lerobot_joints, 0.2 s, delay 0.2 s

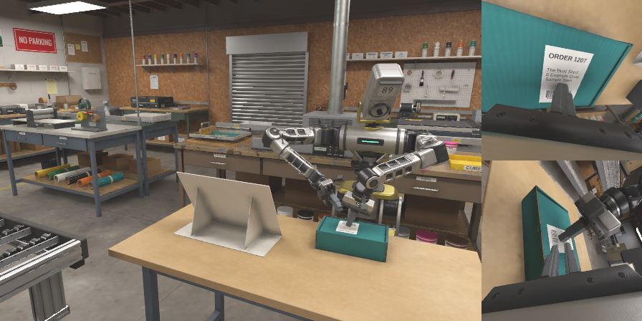R joints 98 51 -138 131 148 41 -135, 422 -78 123, 68 63 -37, 47 1 88, 12. L joints 93 8 -111 65 -60 66 -132, 491 -28 90, -15 -28 -95, 1 -96 28, 0. Torso joints 402. Base. Camera 1789 97 638, -88 -41 -23, -42 91 0
{"right_j1.pos": 97.6, "right_j2.pos": 50.5, "right_j3.pos": -137.6, "right_j4.pos": 131.3, "right_j5.pos": 147.8, "right_j6.pos": 40.6, "right_j7.pos": -134.9, "right_grip.pos": 11, "left_j1.pos": 93.5, "left_j2.pos": 7.8, "left_j3.pos": -110.8, "left_j4.pos": 65.1, "left_j5.pos": -60.0, "left_j6.pos": 65.9, "left_j7.pos": -132.3, "left_grip.pos": 0, "t1.pos": 402.0, "forward.pos": 0.0, "left.pos": 0.0, "turn_left.pos": 0.0}

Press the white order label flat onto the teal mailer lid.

{"right_j1.pos": 97.6, "right_j2.pos": 50.5, "right_j3.pos": -137.6, "right_j4.pos": 131.2, "right_j5.pos": 147.9, "right_j6.pos": 40.5, "right_j7.pos": -134.9, "right_grip.pos": 11, "left_j1.pos": 93.7, "left_j2.pos": 8.1, "left_j3.pos": -108.8, "left_j4.pos": 65.1, "left_j5.pos": -56.4, "left_j6.pos": 71.8, "left_j7.pos": -133.1, "left_grip.pos": 0, "t1.pos": 401.6, "forward.pos": 0.0, "left.pos": 0.0, "turn_left.pos": 0.0}
